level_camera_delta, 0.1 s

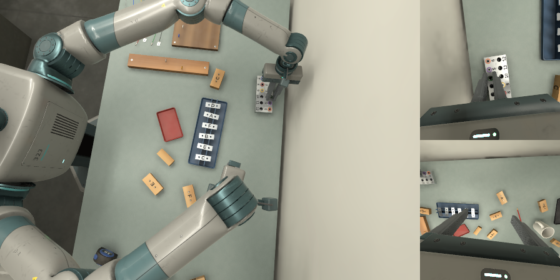R 43 695 -36, 0 100 0, -29 0 -96, 128. L 257 937 330, -2 97 -26, -100 0 8, 15. Base. Camera 1779, 1 99 16, 100 -1 0

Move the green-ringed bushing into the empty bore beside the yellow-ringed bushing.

R500500500500500500500 L497485500500500500494 B500500500
